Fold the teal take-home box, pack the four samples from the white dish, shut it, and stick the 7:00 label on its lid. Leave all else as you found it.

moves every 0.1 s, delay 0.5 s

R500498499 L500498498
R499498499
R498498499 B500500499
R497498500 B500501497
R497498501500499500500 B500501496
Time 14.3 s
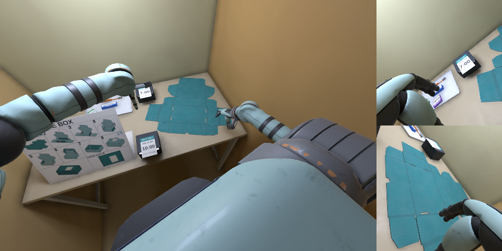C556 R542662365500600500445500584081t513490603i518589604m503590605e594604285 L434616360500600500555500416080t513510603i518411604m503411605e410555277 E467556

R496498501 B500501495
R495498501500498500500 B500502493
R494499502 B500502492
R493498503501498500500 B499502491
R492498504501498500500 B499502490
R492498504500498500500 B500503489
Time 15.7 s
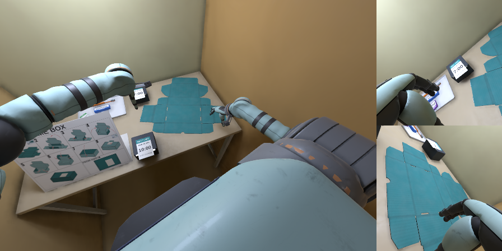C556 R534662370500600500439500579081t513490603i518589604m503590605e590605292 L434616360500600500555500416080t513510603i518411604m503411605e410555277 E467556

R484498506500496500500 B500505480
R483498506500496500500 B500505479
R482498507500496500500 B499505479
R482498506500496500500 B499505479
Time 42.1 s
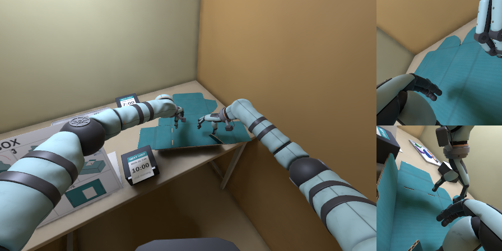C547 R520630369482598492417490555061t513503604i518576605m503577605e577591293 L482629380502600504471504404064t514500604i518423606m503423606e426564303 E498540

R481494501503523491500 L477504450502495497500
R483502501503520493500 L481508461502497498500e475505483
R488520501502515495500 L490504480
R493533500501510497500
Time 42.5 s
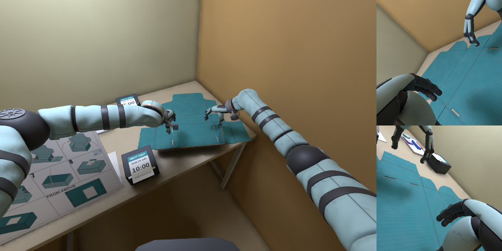C546 R526627378487599495427494568061t513502604i518576605m503577605e576586298 L474619358508599510484511402062t513498604i518423606m503423606e403557297 E498540

R498537499
R500533499
R500524498
R500513498
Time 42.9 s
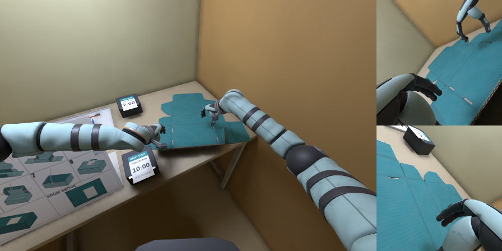C546 R519630380498600501450498586061t513502604i518576605m503577605e573587299 L467621343510598514490515402062t513498604i518423606m503423606e392559291 E498540

R501509497
hold
R502509499
hold
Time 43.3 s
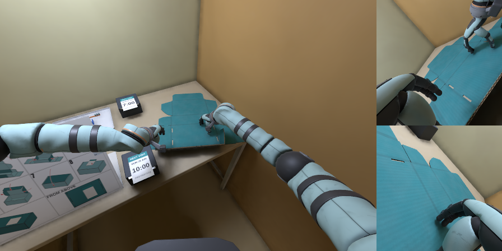C546 R518643380499600502453498588062t512501604i518576605m503577605e568592297 L467621343510599513489514402062t513498604i518423606m503423606e392559291 E498540

Rt502500501m500499500
hold
Rt503501501
hold
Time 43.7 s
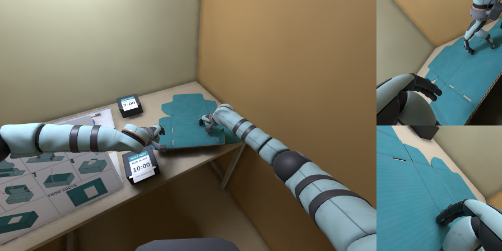C546 R518643381499600501453499588062t511502604i518576605m503577605e567592298 L467621344510599513489514402062t513498604i518423606m503423606e392559292 E498540

hold
L502517499
Rt504501501m501500501 L502535498
L500538501500499499500
L498531507500498499500
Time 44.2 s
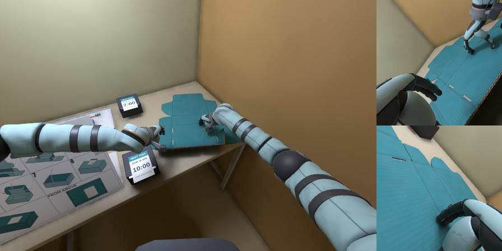C546 R518643381499600501453499588062t511501604i518576605m503577605e567591298 L467621344510599513489514402062t513498604i518423606m503423606e393559292 E498540

Rt504501500 L494516516500495498500
L492499524500494497500e504497504
L493490527500496498500
L497487528500498500500
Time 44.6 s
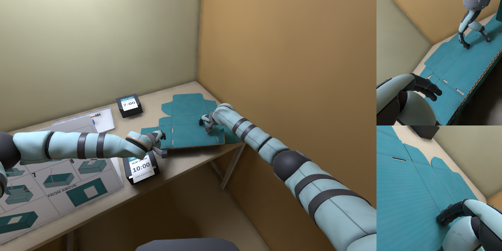C546 R518643381500600501453499588062t512502605i518576605m504577605e567591298 L467633344511599513490514402062t513498604i518423606m503423606e394568291 E498540

Rt504501500 L503487528
Rm499500500 L508488528
L515489525
L521491520
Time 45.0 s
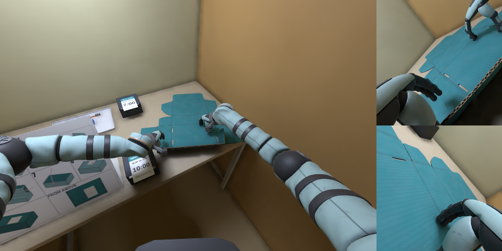C546 R518643381499600501453499588062t512502605i518576605m504577605e567591298 L464635353513598514497514401062t513498604i518423606m503423606e396568292 E498540

L526493513e525498512
Rt505502501 L530495506e525499511
L531497498t501498501e522503508
L530499492e519505505
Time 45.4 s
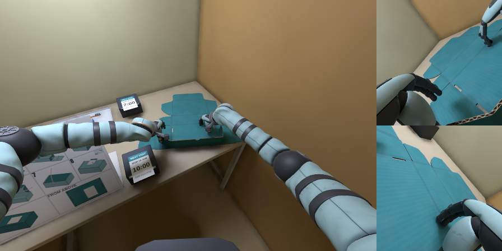C546 R518643381499600501453499588062t512502604i518576605m504577605e568591298 L467631365512598513498514401063t512499604i518423606m503423606e403566297 E498540

Rm500499501 L526503487t502498501e515507503
L521507484e512508501
L516508484e508509500
Rt505502501 L512507486t502501500e505508499
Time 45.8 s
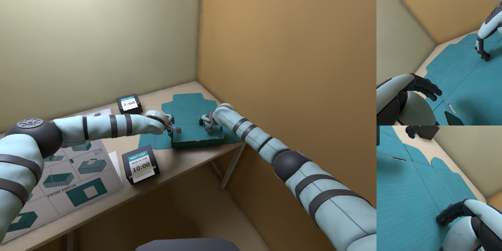C546 R518643381499600501453499588062t512502604i518576605m503577605e568591298 L479629368512598514498514401063t511499604i518423606m503423606e413565301 E498540

L507505491e503505500
L500500499
L493495510t502502500
L485490519t501502499
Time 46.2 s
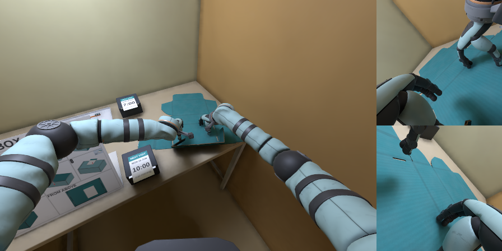C546 R518643381499600501453499588062t512502604i518576605m504577605e567591298 L488631361512598514498514401060t512496605i518423606m503423606e418569302 E498540

L475489520t500502499
Rt505501500 L468488517
L465481510502500502500t499501500e476483495
L469473501503501504500t499500500e475478494
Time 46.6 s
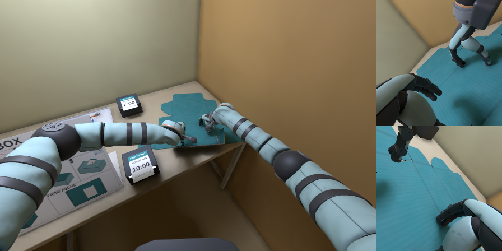C546 R518643381499600501453499588062t512502605i518576605m504577605e567591298 L489632361512598514498514401061t514497605i518423606m503423606e418569302 E498540

Rm499499500 L489466487504501504500e482479495
L511466473506500504500e494484499
Rt506502500 L524484463508500504500e505499502
L531504459510500504500e513516504
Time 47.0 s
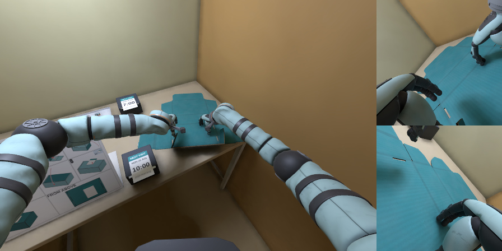C546 R518643381499600501453499588062t512502605i518576605m504577605e568591298 L476625368511598515498515401063t514498604i518423606m503423606e410563300 E498540

Rm499499501 L532516459511501503500e520528504
L531521463510501502500e523533503
L523528480507501501500e522531501
Rt506502501 L515533498505501500500e519525499
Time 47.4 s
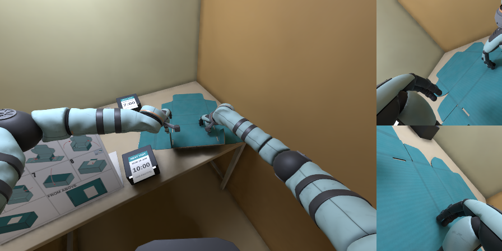C546 R518643381499600501453499588062t512502604i518576605m503577605e567591298 L477614358506597524496524403063t513498604i518423606m503423606e406558300 E498540

L508521512502500500500
L503505520499500500500
L500495522496500500500
L499491521495500500500
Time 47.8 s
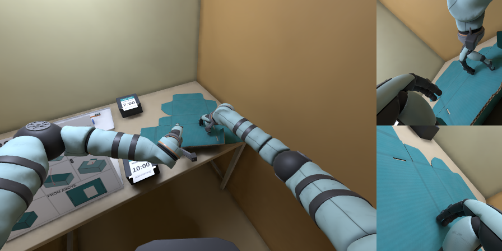C546 R518643381499600501452498588062t512502604i518576605m503577605e568591298 L489623344503592538494538408062t513498604i518423606m503423606e414570301 E498540

L498490521495500500500e503483505
L498493518495500500500
L499496511
R502506498m499499500 L500498502499500500500t499498501
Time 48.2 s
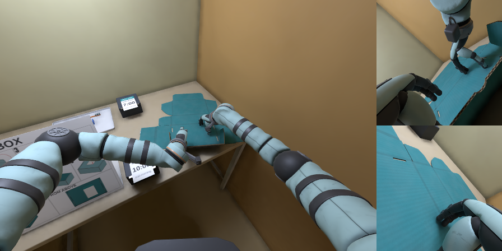C546 R518643381499600501452498588062t513502604i518576605m503577605e568591298 L491628351503593537494537407063t513498604i518423606m503423606e419572302 E498540

R502490498 L501499491498500500500
R505472499500501500500 L502497482496500501500t499497501
R517464505499503500500t499500500m501500500 L501486486490500501500t500498500
R532472509498506499500t496499500 L501477496485500501500t500500499
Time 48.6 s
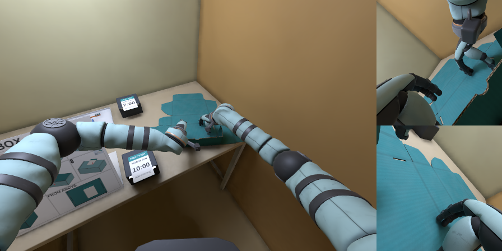C546 R518643381499600501452498588062t513502604i518576605m503577605e567591298 L490626358502595531494532405064t513500604i518423606m503423606e420567303 E498540

R543486513497508499500t495498500 L501484515484501501500
R549498516497508499500 L500499532487500501500e517490505
R551503518496508498500 L500515531491500501500
R549505517496508498500 L499528521495500500500
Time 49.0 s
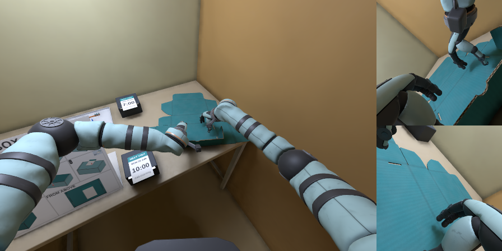C546 R522634381500600500454500589060t518504605i518576605m503576606e572588297 L491623352502597523494524403062t512497605i518423606m503423606e418564302 E498540

R537514512497507498500 L498536510498500500500
R523522507499505498500 L498536502
R510515502500502499500 L498523499
R502504498
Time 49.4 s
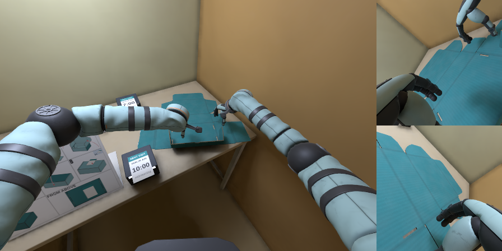C546 R542632388501600495466505594062t513502605i518576605m504576606e575583300 L491623362500600504493504400062t512498604i518423606m503423606e424560304 E498540

hold
L500499498
hold
hold
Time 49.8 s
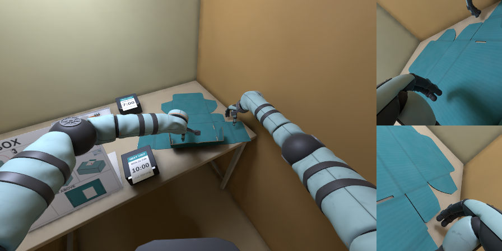C546 R554639393502600491472509596062t513502605i518576605m504576606e569579303 L491637365500600501493501400062t512498604i518423606m503423606e428568303 E498540

hold
L498499498
hold
L499498498
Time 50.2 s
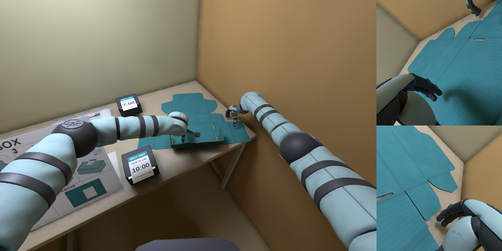C546 R555640393502600492472509596062t513502605i518576605m504576606e568579303 L491637365500600502493502400062t512498604i518423606m503423606e428569303 E498540

hold
hold
R499504495 L499506497
R498510492500501500500 L499513496500501500500
R497507490 L499510493
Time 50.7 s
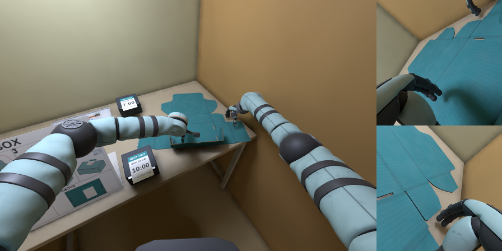C546 R555640393502600492472509596062t513502605i518576605m504576606e568579303 L490637365500600502493502400062t512498604i518423606m503423606e428569303 E498540

R497502488 L499503490
R499501481500503500500 L499499489500503500500e494498500
R501501474499506500500m500499500 L497499489500506500500e492496500
R502501472499506500500 L497499489500506500500
R502501472499506500500 L497498489500506500500
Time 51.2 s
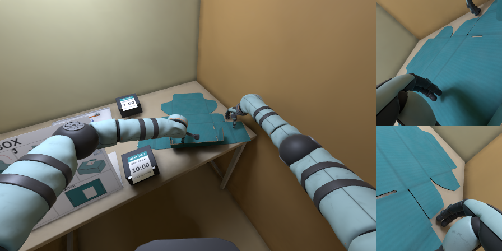C546 R554643391502600492473509596062t513502605i518576605m503576605e570582301 L490641364500600502492502400062t512498604i518423606m503423606e428571302 E498540

R502501471499507500500 L497499489500507500500
R502501471499507500500m500498501 L496499489500507500500
R501501472498507500500 L496498489500507500500
R500501473498507500500 L496498490500507500500
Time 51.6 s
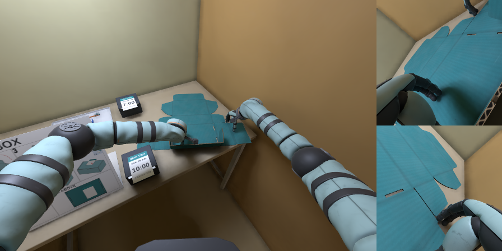C546 R554643384502600492479508597063t513501605i518577605m503578605e582589293 L489642360500600502486502401062t512498604i518423606m503423606e424570302 E498540

R500501473498507500500m500497501 L497499490499507499500
R499501473499507500500 L496499490499507500500
R499501473499507500500m500496501 L496499490500507500500
R498501472498507500500i500498500m500496500 L496499490500506500500
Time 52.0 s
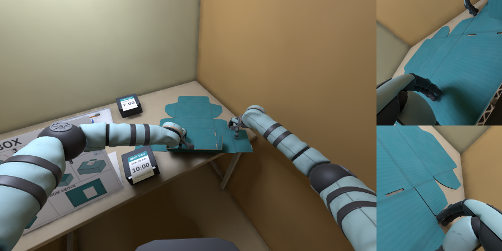C546 R555643372501600493489507599064t513501605i518577605m503578605e592594285 L488642355500600502476502403062t512498604i518423606m503423606e419570301 E498540

R498501472498507500500e508504488 L496499490500506500500
R498501473498507500500 L496498491500507500500
R496501474498507500500 L496498491500507500500
R496501474499507500500 L495499491500507500500
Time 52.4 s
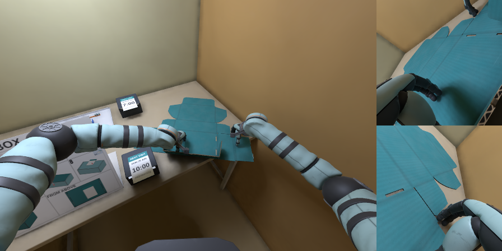C546 R555643361500600493500507600063t513501605i518577605m503578605e597597278 L487642351500600502466502406062t512498604i518423606m503423606e415569300 E498540

R495501473499507500500 L495499491500507500500
R495501473499507500500i500499500m500501500 L496499490500507500500
R495500474499506500500m500502500 L496499490500507500500
R495498477499506500500 L496499491499506500500
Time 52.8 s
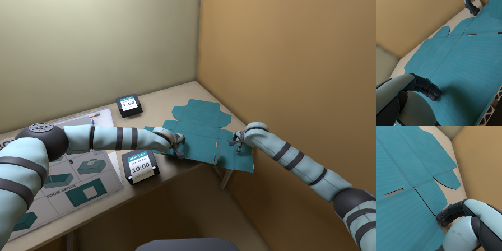C546 R554643350499600493510507599062t513501605i518576605m503576605e600599272 L485641347501600502456502410062t512498604i518423606m503423606e411568299 E498540

R496498485499504500500 L497498495
Ri500501500m500501500 L499498498500501500500
L500499499
hold
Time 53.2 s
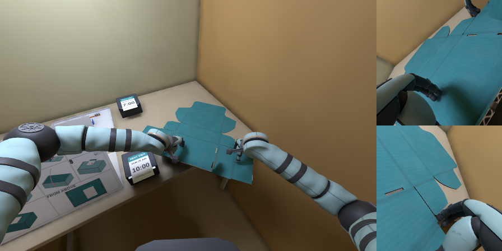C546 R552644339498600493521507598061t513501605i518576605m503575605e601603266 L483642343501600502447502415062t512498604i518423606m503423606e407567298 E498540

hold
hold
R499498498
hold
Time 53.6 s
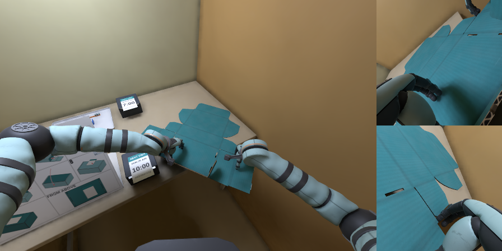C546 R551643334498600492525508596062t513501605i518576605m503576605e601604264 L482642342501600502443502418062t512497604i518423606m503423606e406566298 E498540

hold
hold
R500482501502497500500 L508495504500501499500
R500467505506492501500 L516493509500503499500e518493509
R501473511511485501500 L517498509500503500500
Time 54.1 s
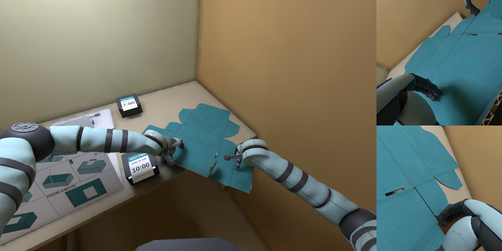C546 R550643333498600492525508596063t513501605i518577605m503577605e601604264 L483642342501600502443502418062t512497604i518423606m503423606e406566298 E498540

R502487515514480501500 L514505507500502500500
R502493517516477502500 L507509504
R501494518516477502500 L501510500
R501494518517477502500 L499508498m501500500
R502496518517477502500
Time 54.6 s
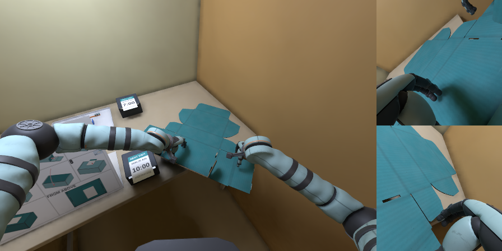C546 R551635336498600498516502599063t513501605i518577605m503577605e605600264 L487641345501600501441502419062t512498604i518423606m503423606e412564300 E498540

R501501515516477503500 Lt502500501
R500506511515476505500 Lm501500500
R499512505514476507500 Lt502499501
R500514501512478508500
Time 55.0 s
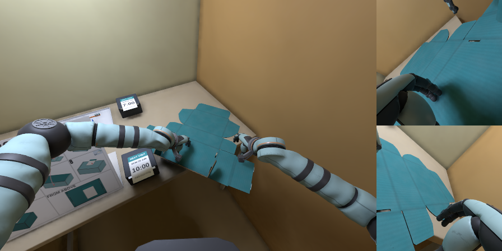C546 R551632345493598520483479596063t513501605i518577605m503577605e612595261 L490643347501600501440502420062t512498604i518423606m502424605e414566302 E498540

R502508499507487505500 Lm501499501
R502502499 Lt503499501
R499500499500499500500 Lt503498501
hold
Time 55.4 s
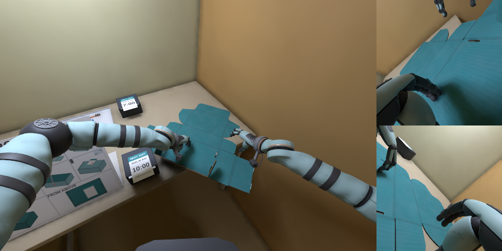C546 R550634351477590537453457577063t513501605i518577605m503577605e617586262 L490643347501600501440501420063t512499604i518423606m503424605e415566302 E498540

R499498500500500500500
Lm501499501
R499501500 Lt503498500
R499510500 Lm501498501
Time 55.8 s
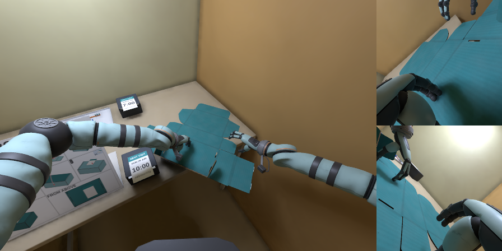C546 R551637351465585540444447564063t513501605i518577605m503577605e618580266 L490643347501600501440501420062t512499605i518423606m503424605e415566302 E498540

R498518501 Lt504498500
R497519502
R496515502
R494509503
R492503503 Lm500498501
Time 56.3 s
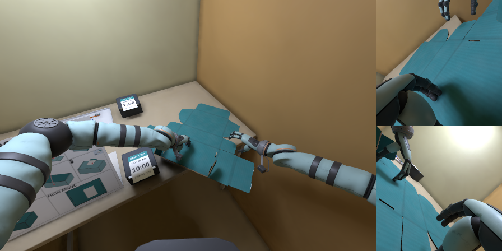C546 R551638351465585540444447564063t513501605i518577605m503577605e617582266 L490643347501600501440501420062t512498605i518423606m504424605e415566302 E498540

R491500503
R491498504
R494493504
R496488503 Lt504498500
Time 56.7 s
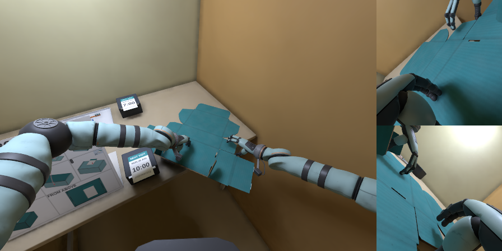C546 R549646352465585540444447564063t513501605i518577605m503577605e614586268 L490643347501600501440501420062t512498604i518423606m504424605e415566302 E498540

R496486503
R496484505t500502500
R495480510499500499500 L498508498500500500500t505497501
R493476515497500498500
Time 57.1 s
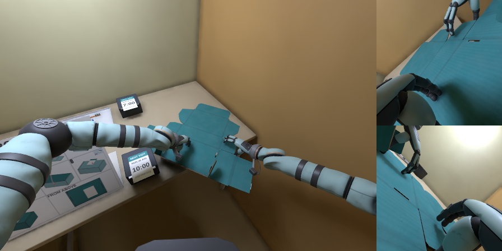C546 R546646354465585540444447564063t513501605i518577605m503577605e612588269 L490643347501600501440501420062t512498604i518423606m504423605e415566302 E498540

R491476517495500496500t500503500
R487478517494500495500t500503500
R481482515493500494500
R477486513493500493500t500502500
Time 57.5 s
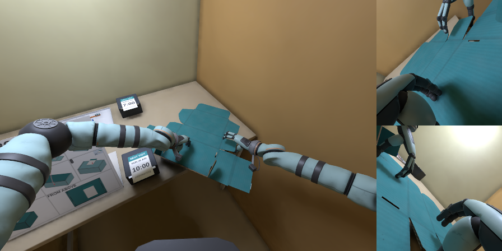C546 R545640355466585540444447564064t513500604i518577605m503577605e613584272 L490643347501600501440502420062t512498604i518423606m504423605e414566302 E498540

R474492513493500494500
R472497513494500495500
R473503512496500496500
R475509511497500497500
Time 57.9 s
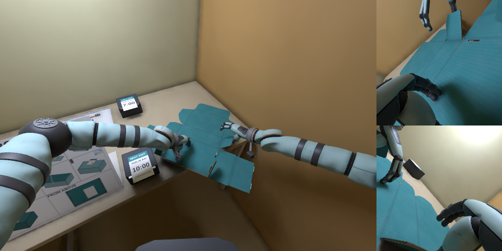C546 R539630363472591532441457568062t513502604i518577605m503577605e609572283 L490643347501600501440501420062t513498604i518423606m504423605e414566302 E498540

R479514510497500498500e475503517 L499508498
R483517508498500498500e477506514
R487517506e481510508 Lm499498501
R491515504e486510504
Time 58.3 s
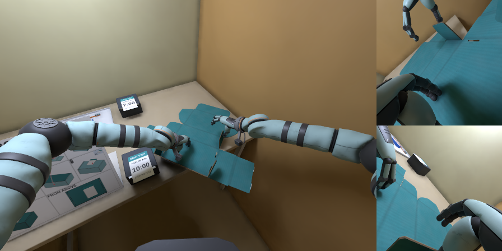C546 R528629369479595524438468571062t512502604i518577605m503577605e599567294 L490643347501600501440501420062t513498605i518423606m504423605e415566302 E498540

R496509501t501501500
Lm499498500
hold
hold
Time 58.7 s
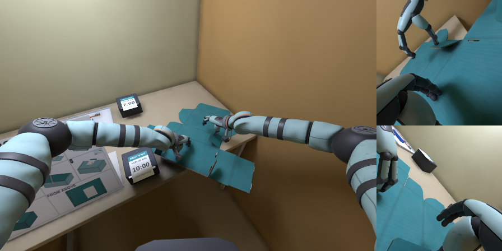C546 R521635372482596521437472572062t512503604i518577605m503577605e590569299 L490642347501600501440501420062t513498605i518423606m504423605e415565302 E498540

R499501500e500507498
Rt502500500e501516494
Re502523491 Lt506498500m500499501
Re501528488
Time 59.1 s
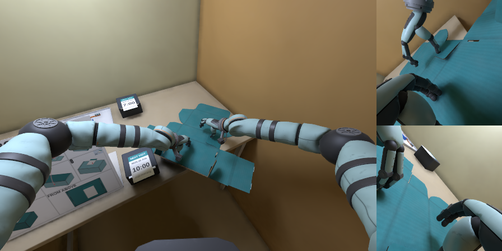C546 R519638373482596521437472572061t512503604i518577605m503577605e588571300 L490643347501600501439501420062t512498605i518423606m503423605e415566302 E498540

Rt502500501e499530487
Re496531486
Re494531486
Re494523490
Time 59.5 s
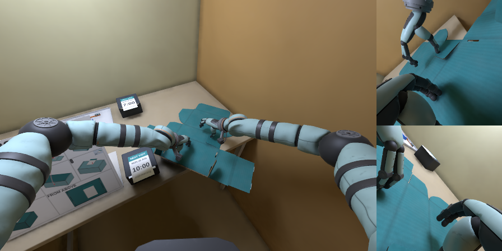C546 R519638373482596521437473572061t512503604i518577605m503577605e589576298 L490643347500600501439501420062t512498605i518423606m503423605e415566302 E498540

Rt502499500 Lt506498501
Rt503499500
hold
hold
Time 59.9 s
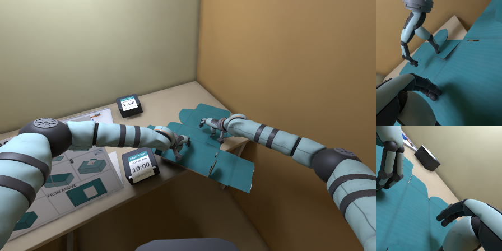C546 R519638373482596520436473572061t512503605i518577605m503577605e588588292 L490643347501600501439501420062t512498604i518423606m503423605e415566302 E498540

R503496497499497499500t501501500i500496500m500497500 Lm500499501
R506490494498493498500t500503500i500494500m500495500
R508487493497491497500m500495500
R509487493497491497500t499503500i500495500m500495500
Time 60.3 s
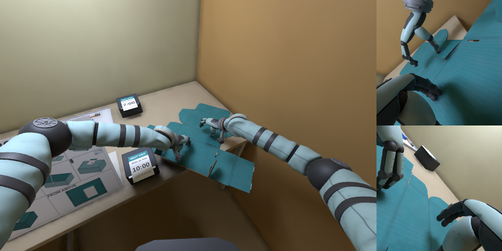C546 R519638373482596521436473572061t513503605i518577605m503577605e587590291 L490643347501600501439501420062t513498605i518423606m503423605e415566302 E498540

R510488492497491497500t500503500i500495500m500495500
R511490492496492496500t500503500i500495500m500495500
R512493492494492496500t500503500i500495500m500495500
R514495493493491497500t500503500i500495500m500495500 Lm499499501
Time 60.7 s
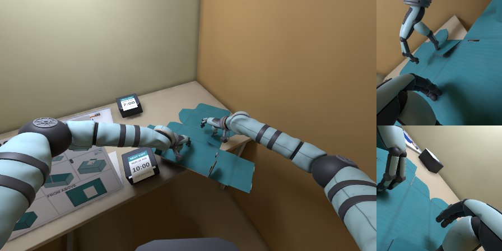C546 R521635370484597516430477567055t513505605i518572605m503572605e590586292 L490643347501600501439501420062t513498605i518423606m504423605e415566302 E498540

R515497493490491499500t500503500i500495500m500495500
R515500493488491500500t500504500i500495500m500495500
R515501494487491501500t500504500i500495500m500495500
R514500494487492501500t500505500i500495500m500495500
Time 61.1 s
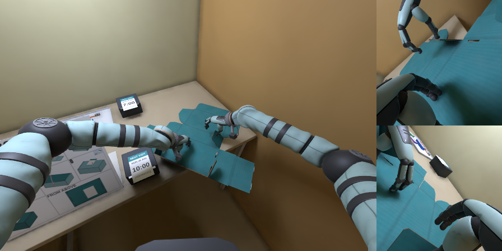C546 R527631367488599508420485559046t513508605i518566605m503567605e594581292 L490643347501600501439501420062t513498605i518423606m504423605e415566302 E498540

R509499496492495500500t500505500i500495500m500495500
R504499498t500505500i500495500m500495500
R502499498t500506500i500495500m500495500
R503500498t500506500i500495500m500495500
